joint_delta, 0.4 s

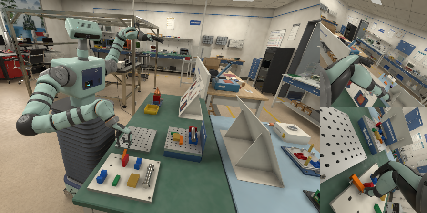R joints 35 59 -24 110 68 -87 41, 528 -310 77, 10 -25 -96, 93 36 0, 20, tips 13 16 105, 12 62 106, 6 37 62. L joints 23 136 23 125 -125 73 -39, 446 270 534, 88 -37 -28, -39 -92 0, 81, tips 13 10 103, 18 -89 104, 3 -89 105. Torso joints 259. Base. Camera 858 -808 548, -29 87 -41, 94 34 7

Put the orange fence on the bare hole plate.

R482495501487485533475501t500500500i500501500m500500500 L500501500500500501500500 B500500500
